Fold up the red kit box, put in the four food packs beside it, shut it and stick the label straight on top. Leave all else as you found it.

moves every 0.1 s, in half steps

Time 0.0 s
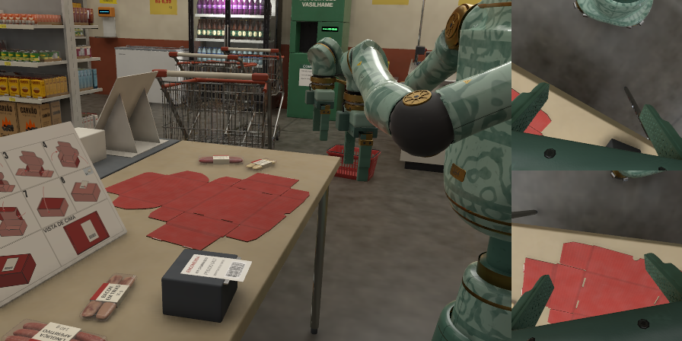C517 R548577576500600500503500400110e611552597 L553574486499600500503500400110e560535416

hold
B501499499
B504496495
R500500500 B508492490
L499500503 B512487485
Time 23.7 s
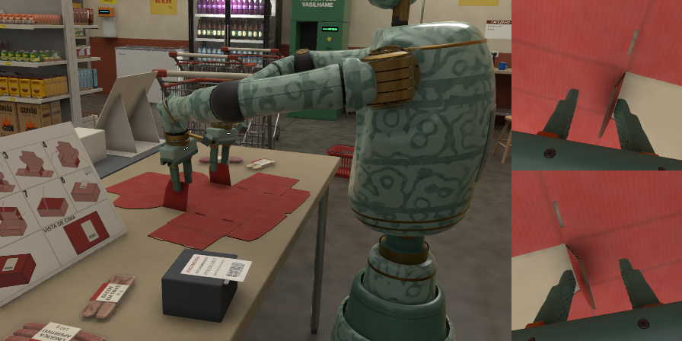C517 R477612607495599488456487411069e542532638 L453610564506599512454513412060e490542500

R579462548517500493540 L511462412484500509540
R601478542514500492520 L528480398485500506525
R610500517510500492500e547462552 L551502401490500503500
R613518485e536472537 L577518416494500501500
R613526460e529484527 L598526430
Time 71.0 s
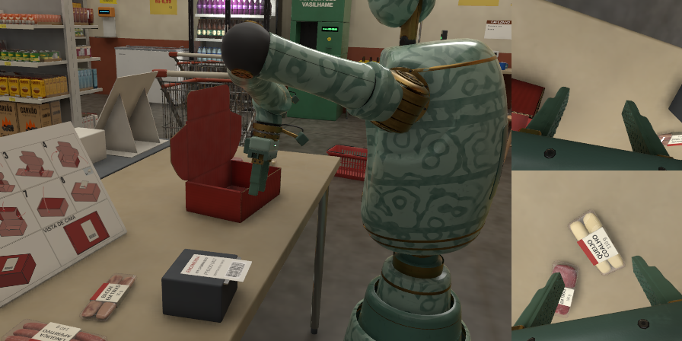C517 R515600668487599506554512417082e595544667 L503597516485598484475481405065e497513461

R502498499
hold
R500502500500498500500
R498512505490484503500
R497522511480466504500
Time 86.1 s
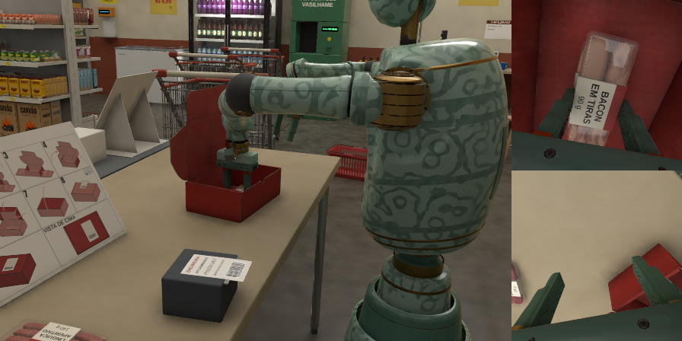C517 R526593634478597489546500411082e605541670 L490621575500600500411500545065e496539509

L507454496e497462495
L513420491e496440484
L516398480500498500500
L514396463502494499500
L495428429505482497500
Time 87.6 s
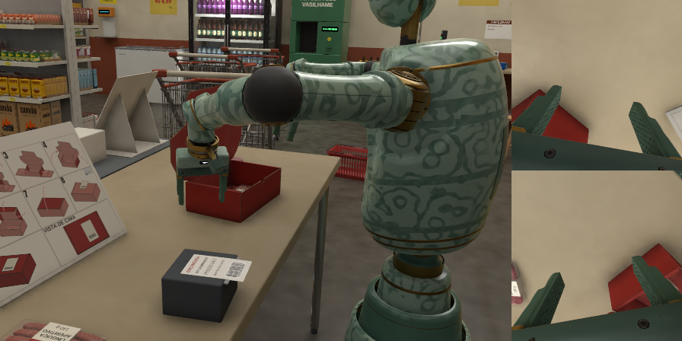C517 R526593634478597489546500411082e605541670 L470601505494596526403500475082e507529433

L453514370512460505500
L453510370510460506500
L453508370511460508500
L453506370511460508500
L453508366511460508500
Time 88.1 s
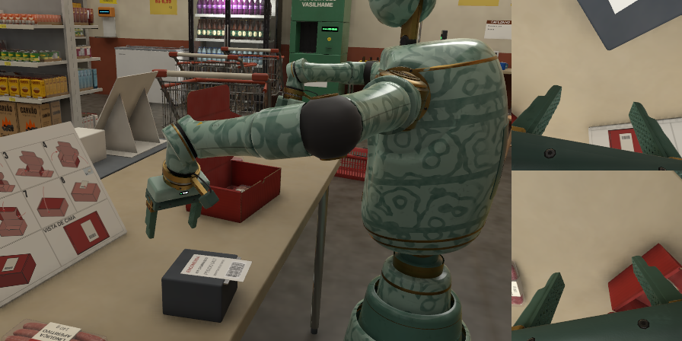C517 R526593634478597489546500411082e605541670 L458604471478593531419500442082e527536415

L452506367510460510500
L453508369509460511500
L451508370509458511500
L450508368509458511500
L451506365507458512500
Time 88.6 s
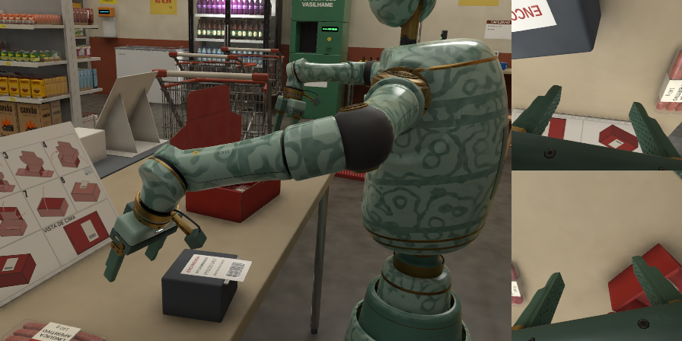C517 R526593634478597489546500411082e605541670 L445606436459587528445501416082e536539409

L451506365506458515500
L451506365504458516500
L454506375503460514500
L468504422502474508500
L486500471500490504500
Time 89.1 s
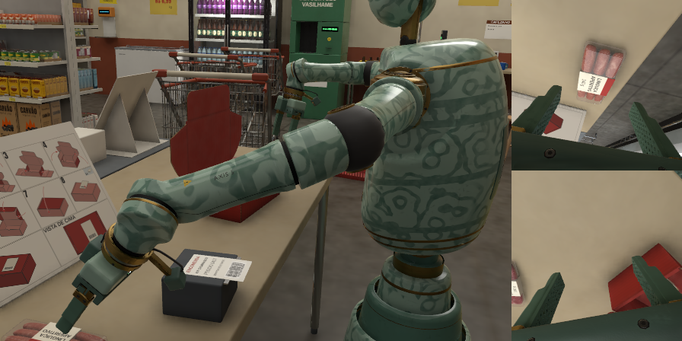C517 R526593634478597489546500411082e605541670 L435607408444581517472501404082e534539411

hold
hold
hold
hold
L499502503
L499502503
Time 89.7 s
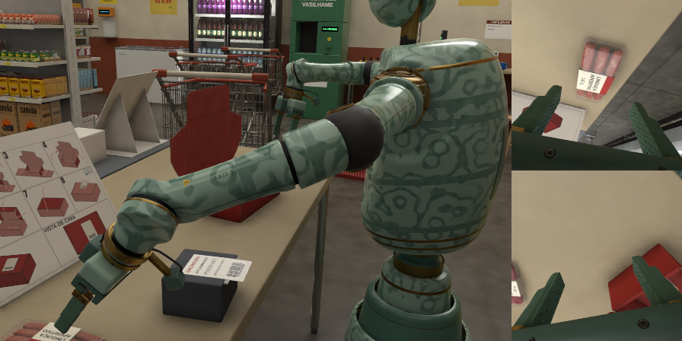C517 R526593634478597489546500411082e604541670 L435607408444581516472500404082e533539411

hold
hold
hold
L472526511
L444552519500502500500
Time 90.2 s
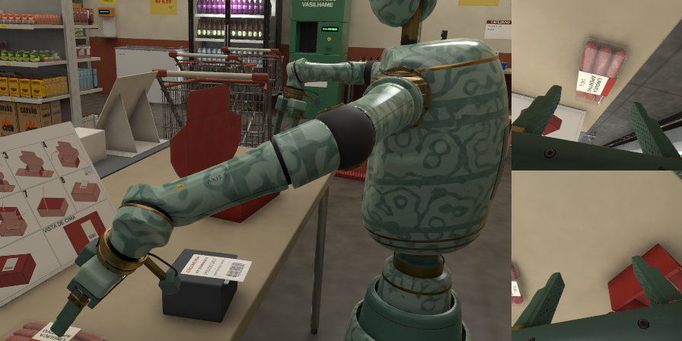C517 R526593634478597489546500411082e604541670 L431611410444581517472500404082e530540412

L435566522
L443562518
L459550513e450556558
L474536507e469552542
L489522501e484530525
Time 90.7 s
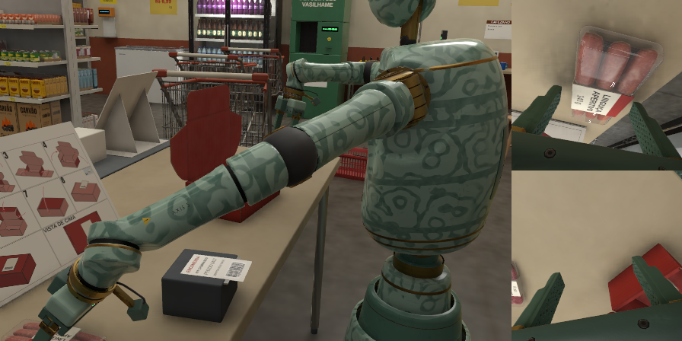C517 R526593634478597489546500411082e604541670 L420624413444581517471501404082e513551427

hold
L500500500
hold
L500500500500500500468
hold
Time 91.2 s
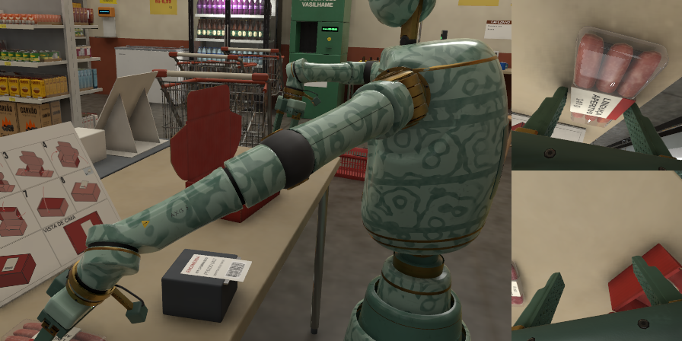C517 R526593634478597489546500411082e605541670 L419625413444581517471500404057e513553429

hold
hold
hold
L500498500500500500492
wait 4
L504496498
hold
hold
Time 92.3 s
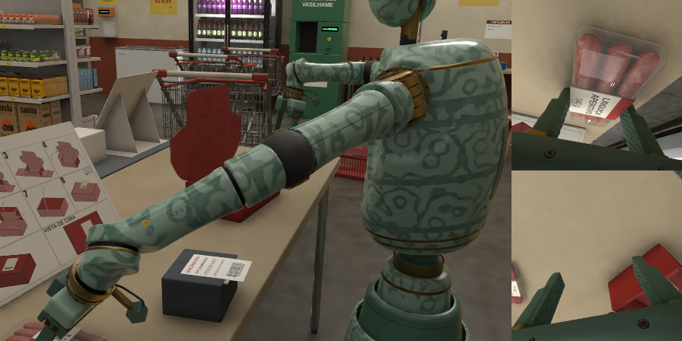C517 R526593634478597489546500411082e604541670 L420625413444581517471501404058e513552428

hold
L503470510500504500500
L507446526500510500500
L525446562500520500500
L544464601500530500500
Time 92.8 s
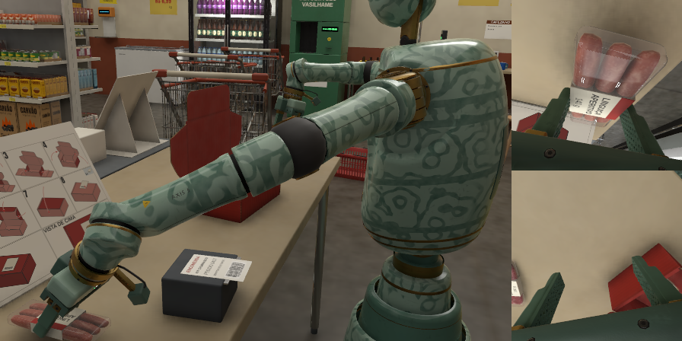C517 R526593634478597489546500411082e604541670 L422617419445581521465500406058e517545422

L555476625502538499500
L560480629502542499500
L560482629502542499500
L561482631502542499500
L562482633502542499500
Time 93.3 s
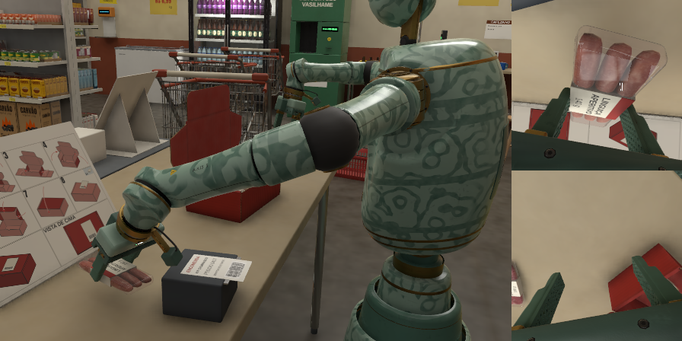C517 R526593634478597489546500411082e604541670 L436612452456581538435500424058e526541415

L561482631502540499500
L560482629502540499500
L561482631502542499500
L561482631502542499500
L561480631502542499500
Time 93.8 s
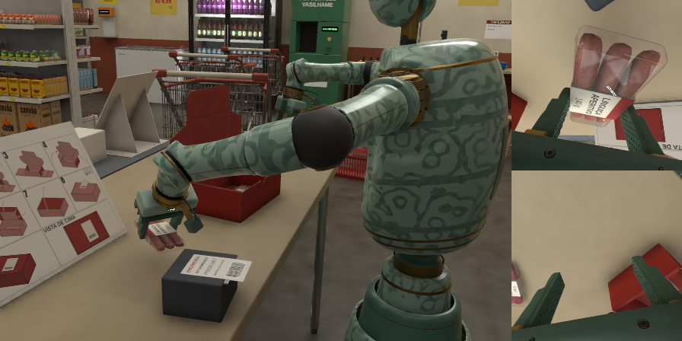C517 R526593634478597489546500411082e604541670 L452608485472581551412500452058e523541417

L560480629502540499500e456500536
L560476629502540499500e453496540
L557470624502540499500e447494550
L557466624500540500500
L556468622500540500500
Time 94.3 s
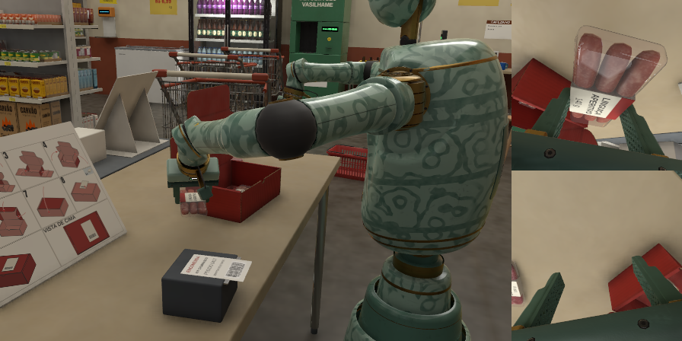C517 R526593634478597489546500411082e604541670 L467601518492581558401500486058e511540428

L559472623500540500500
L558480626502540499500
L557490624502538499500e446500596
L557496624502538499500e451500605
L556494622501538502500
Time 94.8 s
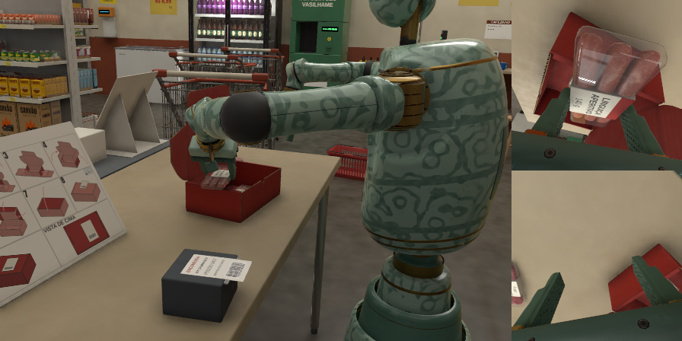C517 R526593634478597489546500411082e604541670 L482597551514581557402501522058e496540452

L556494618501536502500
L551500609498532501500
L528526571495522503500
L505554534491512505500
L489570506489504506500e501522534
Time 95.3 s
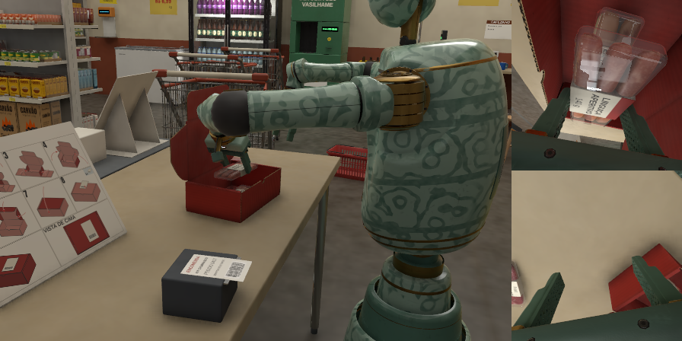C517 R526593634478597489546500411082e604541670 L491602573525584549411501545058e491544477

L486568496489502506500e502520524
L491556496494500506500e503520514
L497542495
L501522497
hold
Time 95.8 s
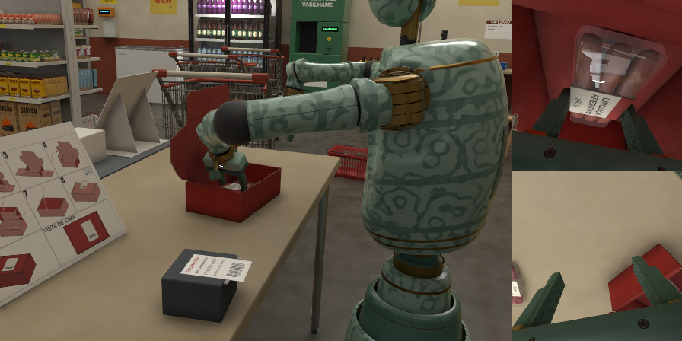C517 R526593634478597489546500411082e605541670 L489615573523586545411500546058e492549480

hold
hold
R469512535497508506500 L499498498498500501524
R437522572494518515500 L501490497
R422528591493522520500 L507460496
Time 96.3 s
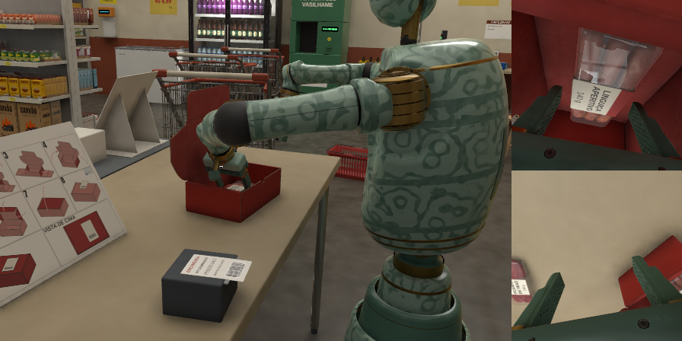C517 R520595641474596488541500409082e604543669 L489615573523586545411500546082e492549480

R422528591492520523500 L515430490497498499500
R422528591494520522500 L518412470500494500500
R421526592495522523500 L514418447500488500500
R421526589496522523500 L494446414499478498500e511454405
R421528592496522523500 L477472387499468498500
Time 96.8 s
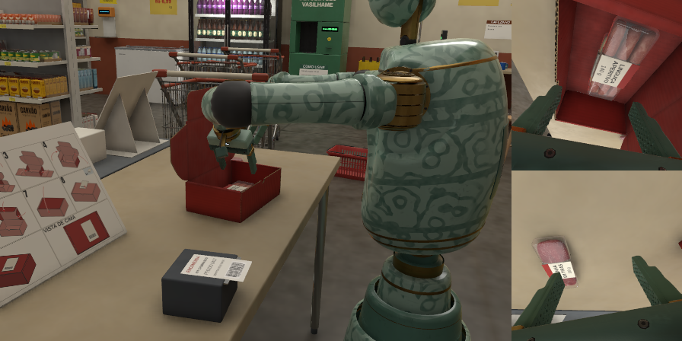C517 R499603664455588488523499403082e597550667 L491597562518587546407499538082e492537466

R421528592499522523500 L466488372499464498500
R427524586499522523500 L464490369499462498500
R455514555 L464492369499462498500
R483506523501506506500 L466492368500462500500
L465492366500462500500
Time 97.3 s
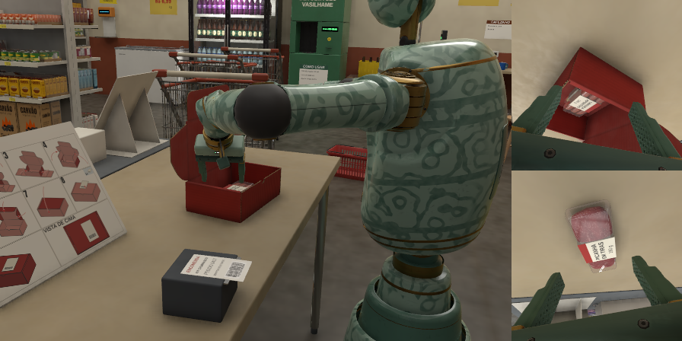C517 R485609681442581493511499401082e585556662 L482595529502586550400500504082e506535434

L465490366499462498500
L463492367499462498500
L461492368497460499500
L463492367498460501500
L464492373498462501500
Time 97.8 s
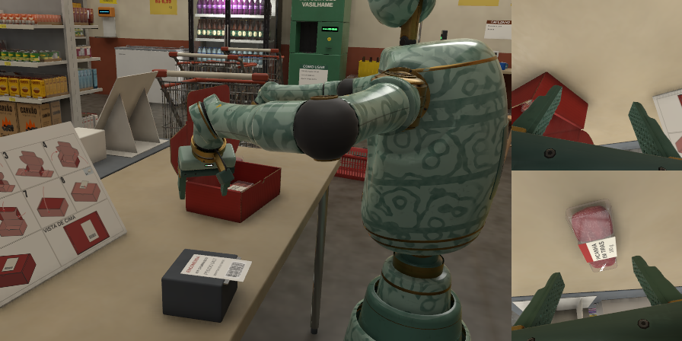C517 R485609681442581494510500401082e586556662 L472592495485587548405500470082e528537414

L478496419500476500500
L491498466
hold
hold
R478528494
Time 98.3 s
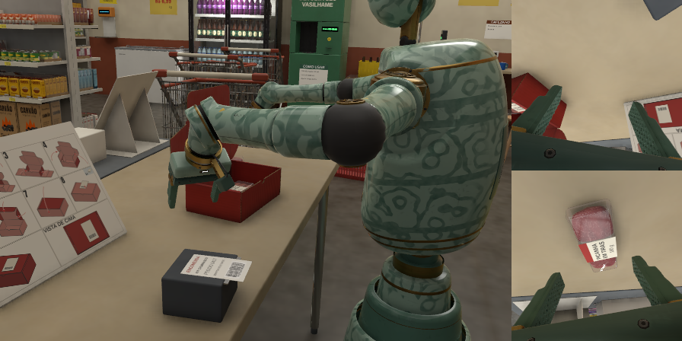C517 R485609681442581494510500401082e586556662 L469592484480586546408500460082e534538410

R456556490
R446570489
R453562494
R466548496
R476534497
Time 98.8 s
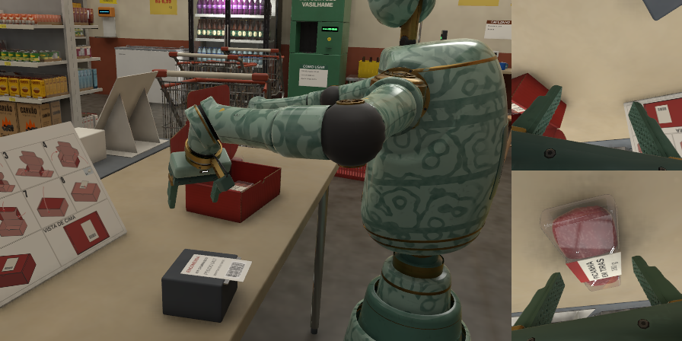C517 R474623679442581493511499401082e568562650 L469592484480587546408500460082e534538410

R486518499
hold
hold
hold
R501500502500500500467
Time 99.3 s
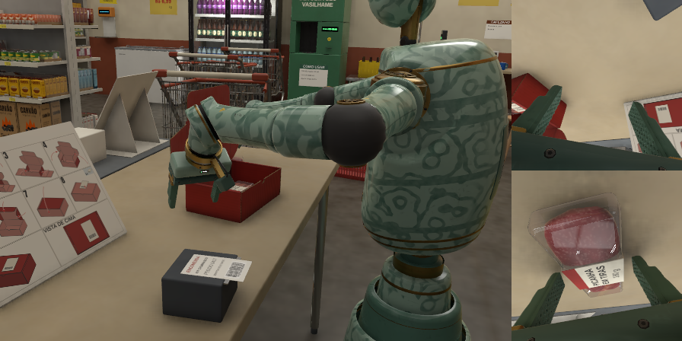C517 R472626678442581494510500401082e564562646 L469592484480587546408500460082e534538410

hold
hold
hold
hold
R501498497
hold
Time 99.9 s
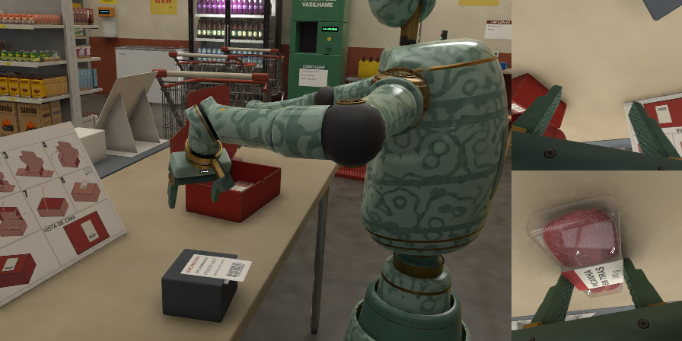C517 R472626678442581494510500401058e564562646 L469592484480587546408500460082e534538410

hold
hold
R509466495
R522438486500496500500e569476563
R549434464501486502500
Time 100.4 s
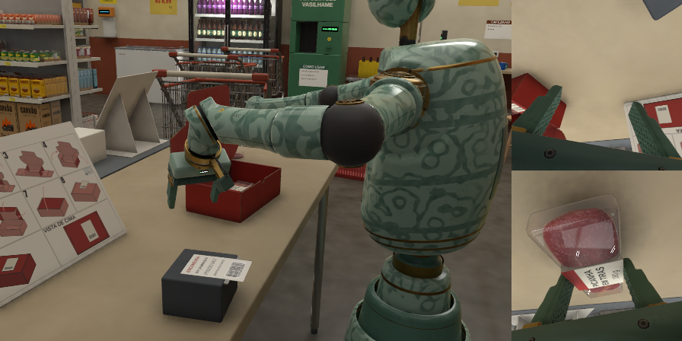C517 R473620677442581494511501401058e571561652 L469592484480587546408500460082e534537410

R573448441498478501500
R590456427497474499500
R599454418497470499500
R606454411499468498500
R608452410499468498500
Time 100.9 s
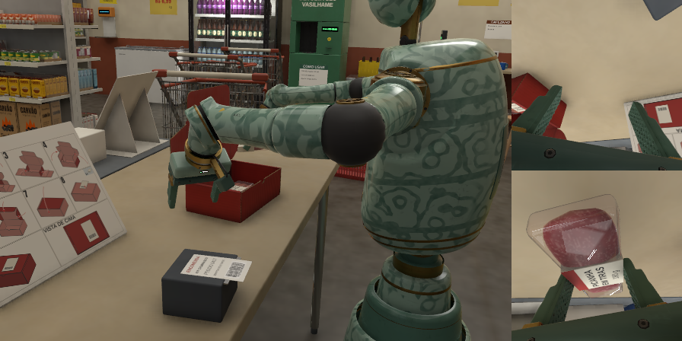C517 R496608659444581482532501405058e599555667 L469592484480586546408500460082e534537410

R605452408499468498500
R602452403497466499500
R581460394497466499500
R546470381499466498500
R505480372499466498500e458502498
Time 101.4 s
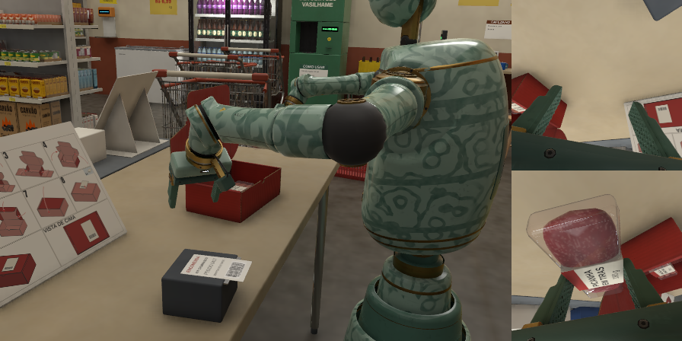C517 R517597634452581467558501418058e614549669 L470592484480586546408500460082e534537410

R472490367500468500500
R452496367498468501500
R444500366498468501500
R442500370500470500500
R440500371500470500500
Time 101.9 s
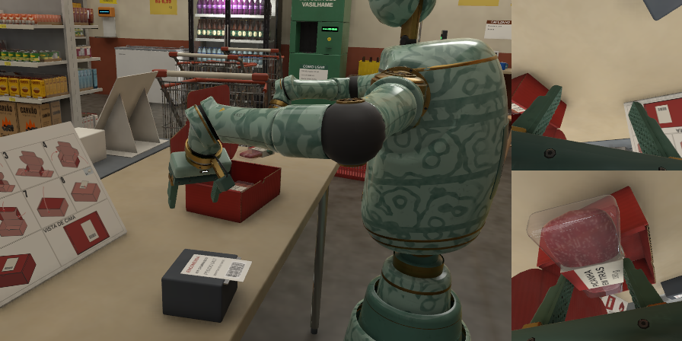C517 R506597600464581454578500438058e588555663 L469592484480587546408500460082e534537410

R441502377500472500500
R444506382499472503500
R453526412499478503500
R466554455
R480568488498496501500
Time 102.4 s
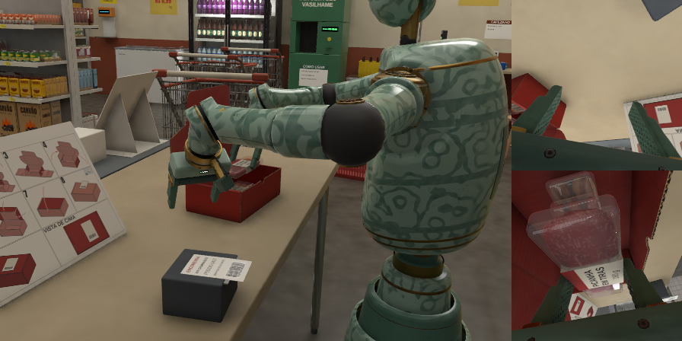C517 R493603574474581448590500456058e565561648 L469592484480587546408500460082e534537410

R491562500
R496542502501500502500
R501520502
hold
hold
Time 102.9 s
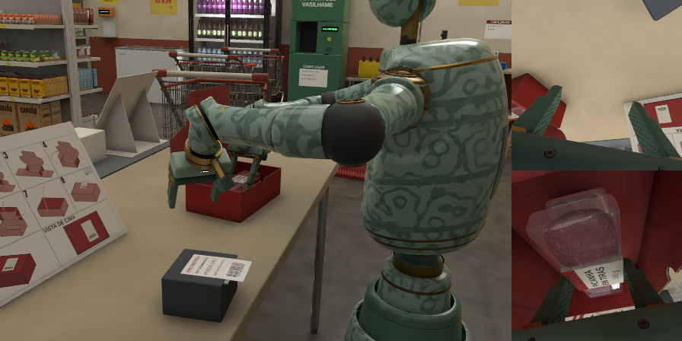C517 R492613574474581448590500456058e566566645 L469592484480587546408500460082e534537410

hold
R500496500500500500524e497492504 L475488550504524500460
R502488499 L449476599508550502460e397486566
R510460497 L434470625511562503472e378478593
R523432496 L437468622513562502500
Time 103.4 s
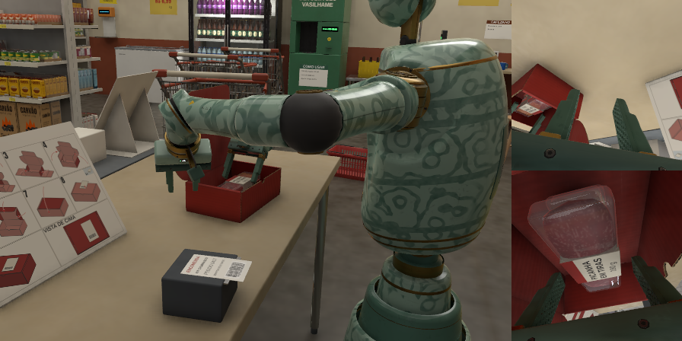C517 R492609574474581448590500456082e565563646 L461588500494584554401501487040e517535422

R542430522504500498500 L440466620514560501500
R553448558509500495500 L440468620513558499500
R550472582511500494500 L446472610512552500500
R542488589512500493500 L454476594509546500500e441526649
R541494591511500491500 L464480575509538500500e460530643
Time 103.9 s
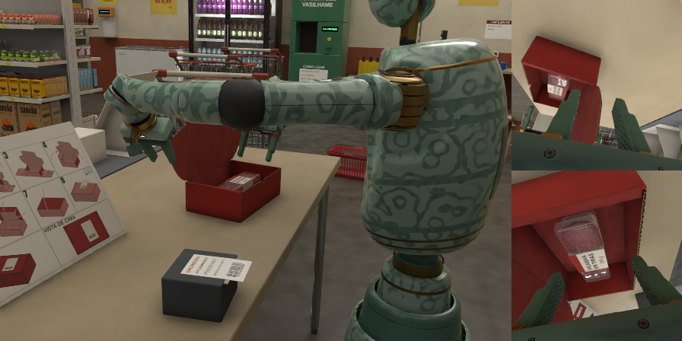C517 R503598589476585454590501455082e575554657 L446580529523578558407501537040e494536458

R547494606514500492500 L481492545506522499500e481520593
R552496622516498491500
R555494629518498490500
R551488629518500490500
R532478628519500489500
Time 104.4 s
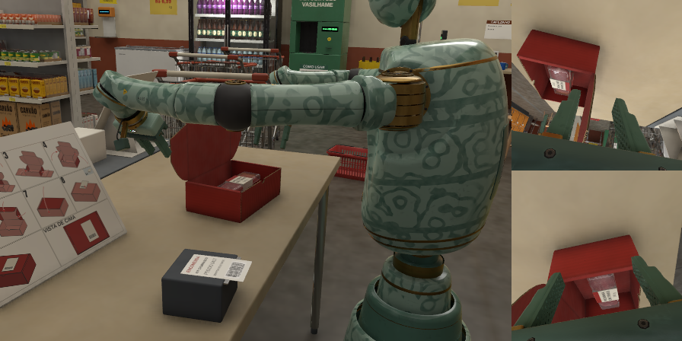C517 R516596619482592465590501456082e593547666 L444579534530576557411500546040e492539469

R507464615519500489500
R463444573518500490500
R424428533518500490500
R401420507518500490500
R403424499517500493500
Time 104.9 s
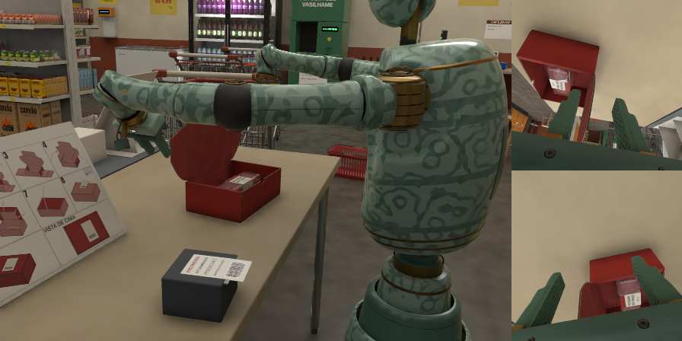C517 R504581636491597480590499456082e580537662 L444580534529577557411500545040e492539469

R442452498511500496500
R479480500
hold
hold
hold
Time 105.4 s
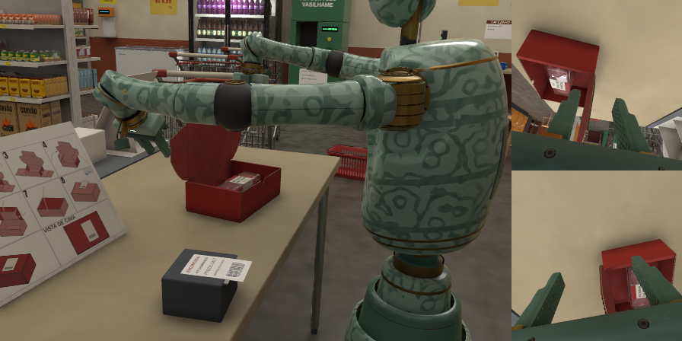C517 R497575636492598484590500456082e571533657 L444579535529577557411500546040e492539469

hold
R502500499
R500500500 L502498499
R499500498
hold
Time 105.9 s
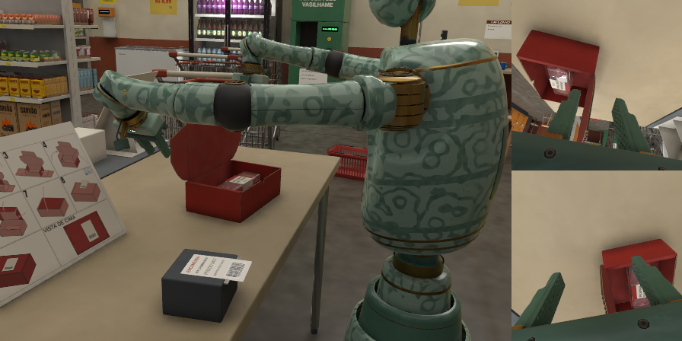C517 R496575635492598484590500456082e571533657 L444579534529577557411500546040e492539469

hold
R500500496500500500460 L504500503
R491504475500500500460 L515506524e502512499
R480510452500500500460 L527512545e500526504
R475514438 L534512557e500532509
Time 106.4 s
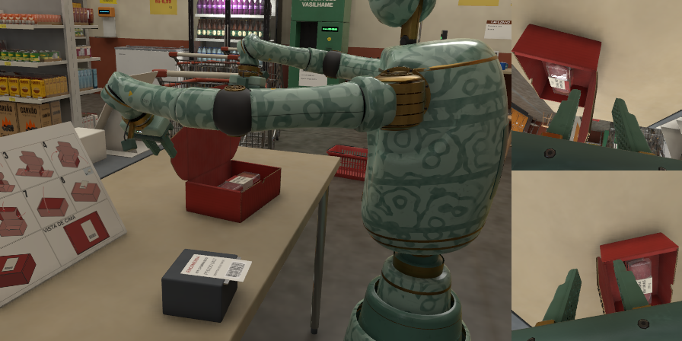C517 R493577629492599485590500456040e568533655 L447581540529577557411500546040e492541470

R476514440 L534512554e500530509
R485506460 L524506535500500500500e500520509
R494500485 Le500510504
hold
hold
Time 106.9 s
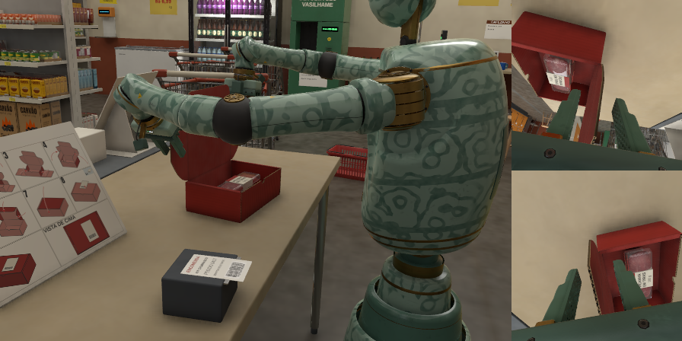C517 R490578622492599485590500456040e564534651 L451582546529577557411500545040e492546471

hold
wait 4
R503498501500500500460 L500500500500500500460
hold
R502498499
hold
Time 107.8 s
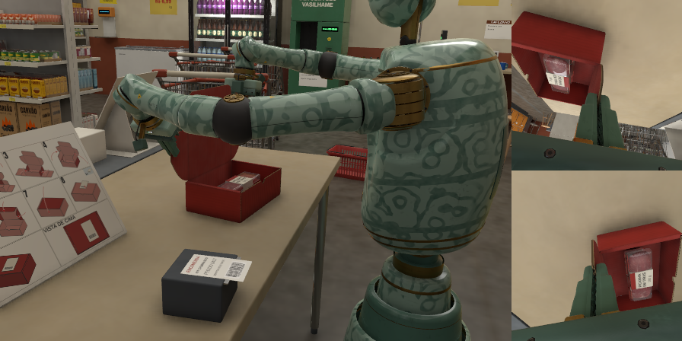C517 R491578623492598485590500456002e564534652 L451583546529577557411500546003e492546471

R506500494500512500500 L505498497500488500500
R513500491500534500500 L515498494497464499500
R516500484500558500500 L524500494497442499500
R515500478500574500500e515474510 L529500498497426499500
R511500474500582500500 L530500504499418498500
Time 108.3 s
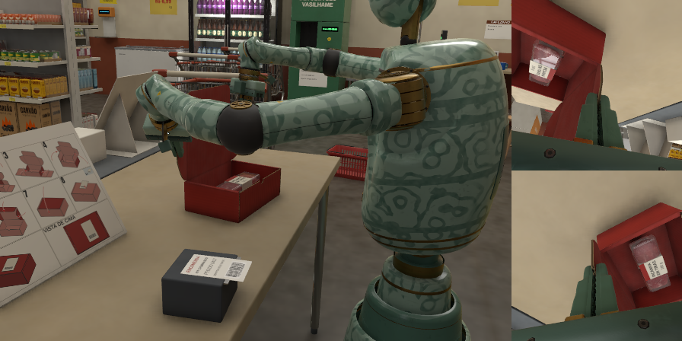C517 R493578620487599489568500426002e567531654 L454582546505577563400500509002e496546454

R503500473498584501500 L528502514499418498500
R494500473500582500500 L525502520499424498500
R488500475499578498500 L522502527499428498500
R484500475497572499500 L517502532500432500500
R480500477498566501500 L510502535500436500500
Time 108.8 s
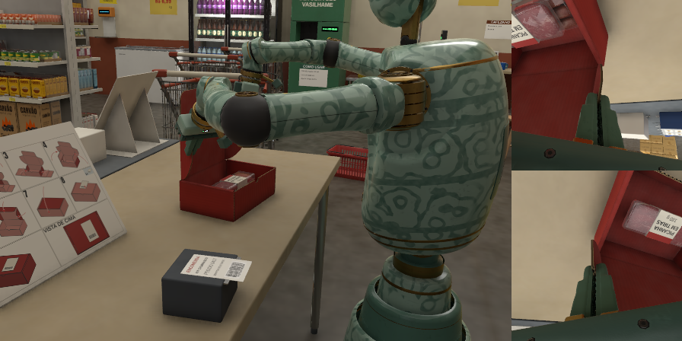C517 R492578614483599500503500400002e565523651 L460582550463577552419500442002e497541451

R477500479498562501500 L504502537500440500500
R475502480499558503500 L501504536501444502500
R478506480501552511500 L502508533505450509500
R485512481506542519500 L504514528511458517500
R496522484512528530500 L503526519517474527500
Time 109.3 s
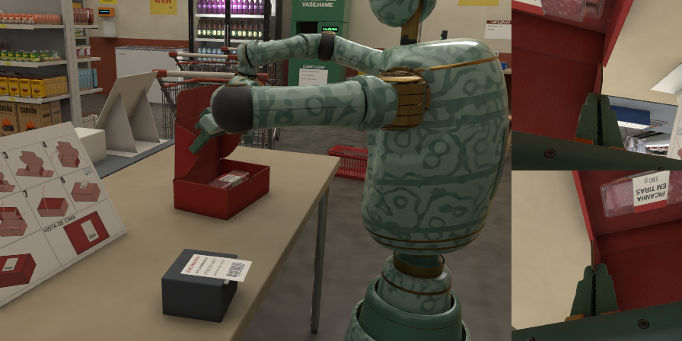C517 R488579609478597512454501411002e559518644 L461583558437571531457500410002e492541469

R510534485520512544500 L507536508522490540500
R520546487524500551500 L509546500525500550500e512574489
R520552491525496550500 L507550496524504551500e517576486
R517548493523494542500 L505546497519506547500e518568492
R512540493518494533500 L504538498513506536500e516552496
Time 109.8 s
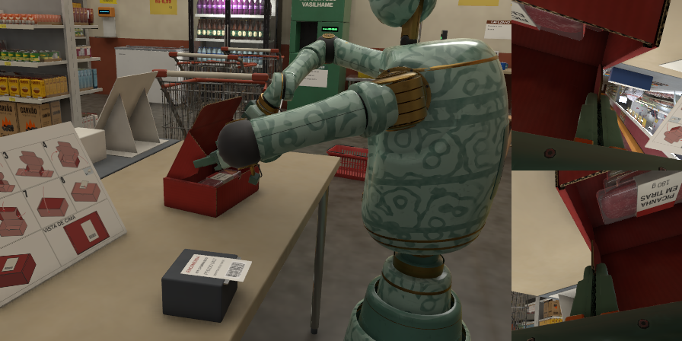C517 R491589606441575531451498413002e560521646 L463593557414531540459504409002e495558467

R508526493512496521500 L502526499508504523500e510532501
R503512496
L499506503
L499504503
hold
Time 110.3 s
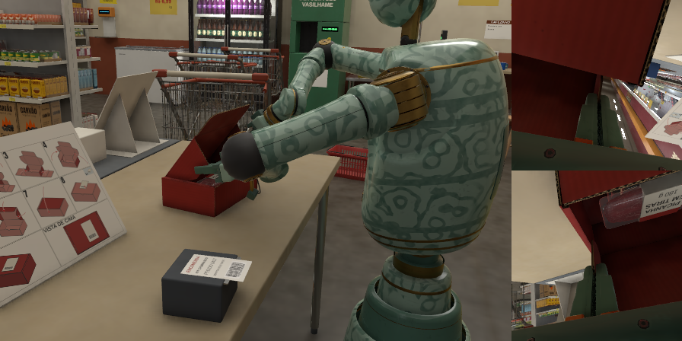C517 R492592606434566535452498412002e559525646 L463596557412520542457503410002e497563467

R520500503499496498540
R555496513503494496540
R568480533503490494540
R553460555506484490522e582466557
R521446550511470483500e584452549
